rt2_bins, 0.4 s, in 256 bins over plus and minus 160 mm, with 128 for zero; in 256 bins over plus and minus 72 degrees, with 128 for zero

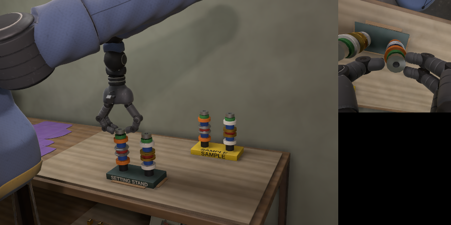R 552 -177 186, -1 1 -100, -9 100 1, 35, tips 0 -30 158, 15 28 160, -15 28 160. Base. Camera -484 -818 612, 88 38 -29, 38 -92 -5

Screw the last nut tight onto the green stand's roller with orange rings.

0 128 129 128 129 127 202 197 128 128 128 128 128 128 128 128 128 128 128 128
